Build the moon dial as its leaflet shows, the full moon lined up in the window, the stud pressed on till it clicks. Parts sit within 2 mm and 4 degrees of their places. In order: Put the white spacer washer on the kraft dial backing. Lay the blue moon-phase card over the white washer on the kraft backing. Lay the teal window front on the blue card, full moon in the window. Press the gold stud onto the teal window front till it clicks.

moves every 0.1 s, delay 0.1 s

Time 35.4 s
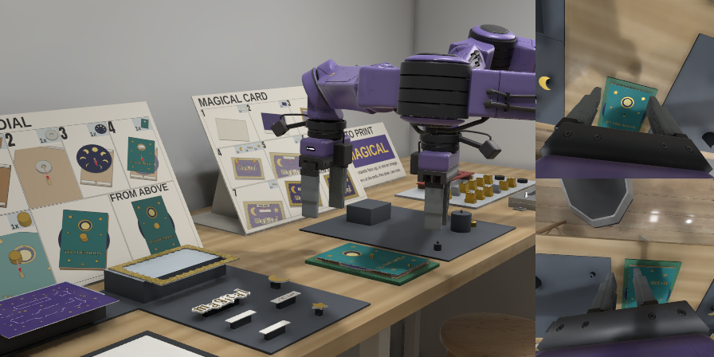C511 R575585585499600499467499406031e612513659 L524579586499600501552500585080e556519507

R532500564501471499500e532507562 L494486446499483499500
R532500564501471499500e538509559 L493492444500482499500
R532500564501470499500e543510555 L493497443499481499500
R533500564501470499500e551511554 L494498443499481499500
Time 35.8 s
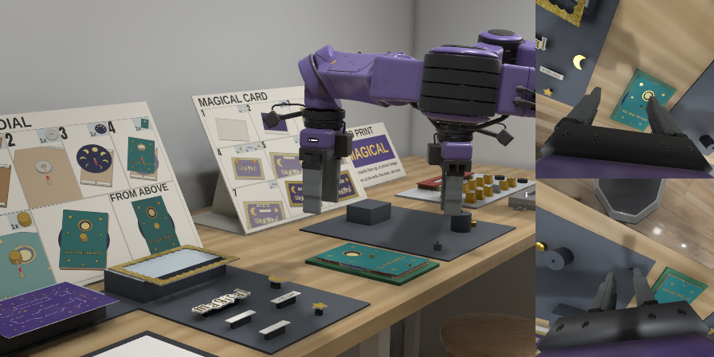C511 R586584608499600499504499400031e626516682 L521575566499600501532500595080e561518491

R532500564501471499500e556512549 L494498443499481499500
R532500564501471499500e561513543 L494497443500481500500
R531500561501472499500e563514536 L494498448500483500500
R529501556501474499500 L495500455500485500500
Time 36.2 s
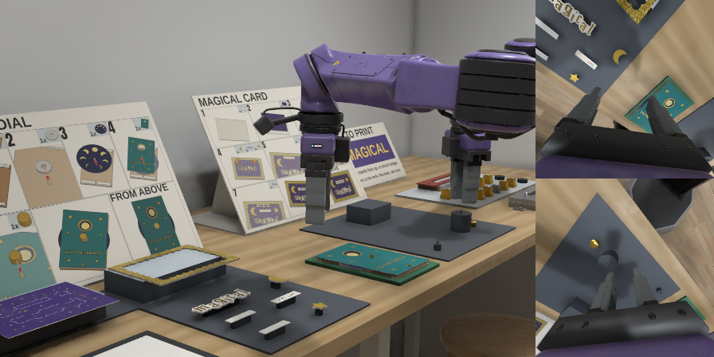C511 R596584629499600499535500406031e642520696 L520574548499600501512499599080e567519481

R521506542501481499500 L497505469499490499500
R513512527501488499500 L498510481499494499500
R506511513501494499500 L499509492
hold
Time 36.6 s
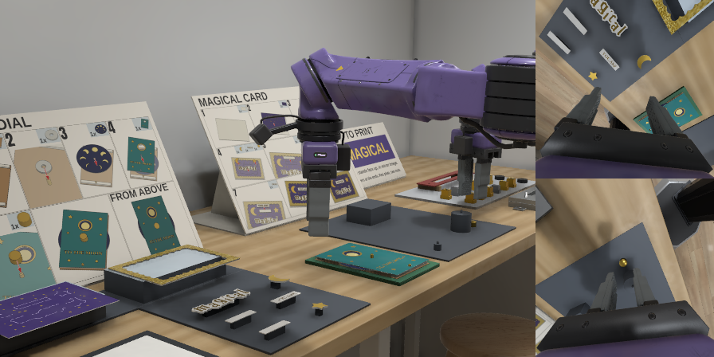C511 R603586643499600499555500417031e660524704 L519576537500600500500500600080e573520473

L500501499
hold
hold
hold
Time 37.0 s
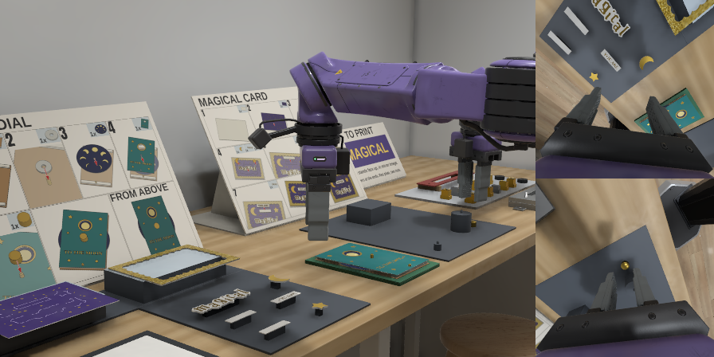C511 R603587643500600500556500417031e661524704 L519576537500600500500500600080e573520473

hold
R501511500
R501522500
R502530500e500516500
R501530500e499518499
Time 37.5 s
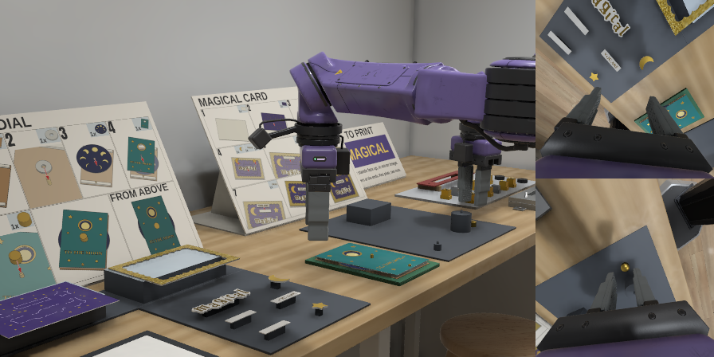C511 R603591643500600500556500417031e661526704 L519576537500600500500500600080e573520473

R501524500
R501516500
hold
L500500500
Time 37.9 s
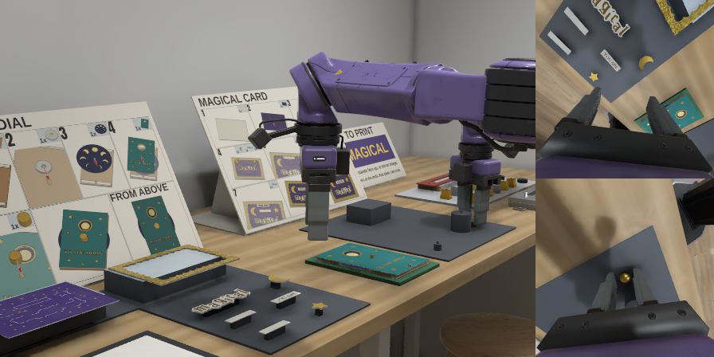C511 R604600644500600500556500417031e661531704 L519576537500600500500500600080e573521473

R500500500
R500500500500500500469
hold
hold
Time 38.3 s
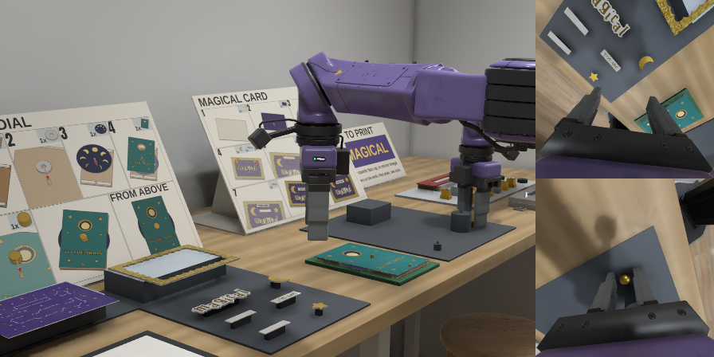C511 R604601644500600500556500417019e661531704 L519576537500600500500500600080e573521473

hold
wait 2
R500485500
R499470499
R494460494
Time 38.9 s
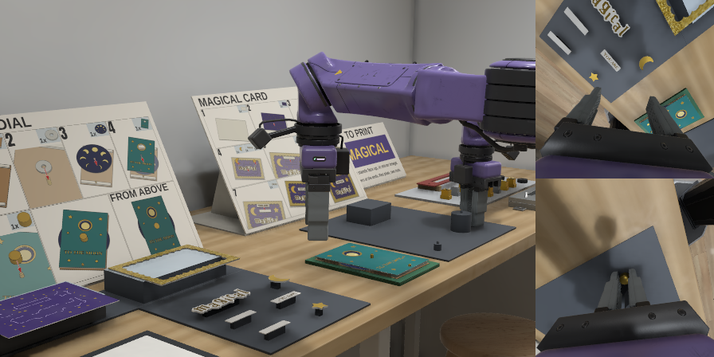C511 R604600644500600500556500417017e661530704 L518576537500600500500500600080e573521473

R488461487
R474474472e459486486
R462488459e443493477
R454497450e434497466
